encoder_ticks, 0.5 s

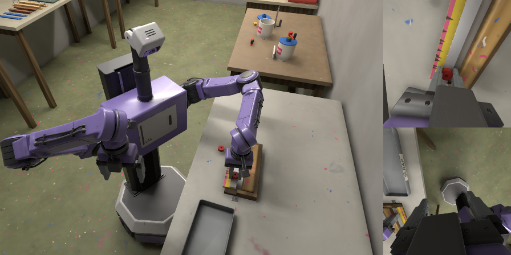R joints 165 57 57 104 73 149 -150, 360 -280 227, 0 0 -100, -72 -69 0, 94. L joints 119 27 76 89 80 111 -26, 505 80 53, 0 0 -100, 76 65 0, 25. Torso joints 552. Base. Camera 822 -431 871, -53 48 -70, 66 75 1
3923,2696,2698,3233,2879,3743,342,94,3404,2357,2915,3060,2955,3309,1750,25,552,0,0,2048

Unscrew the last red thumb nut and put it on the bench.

3923,2696,2697,3232,2879,3743,341,94,3369,2362,2960,3059,2905,3345,2581,0,552,0,0,2048
